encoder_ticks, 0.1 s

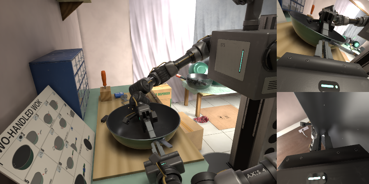R joints 64 -2 -69 59 -39 18 -34, 574 222 89, -5 96 -28, -16 -29 -94, 13. L joints 62 50 -92 68 4 73 -103, 571 254 74, -2 -100 1, -97 2 23, 7. Torso joints 599. Base. Camera 700 728 475, -15 -92 -36, -98 18 -5
2776,2028,1260,2719,1606,2256,1658,13,2756,2612,1004,2818,2089,2879,881,7,599,0,0,2048

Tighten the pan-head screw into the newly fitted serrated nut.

2785,2041,1227,2736,1643,2271,1562,13,2757,2612,1002,2819,2088,2878,880,0,599,0,0,2048
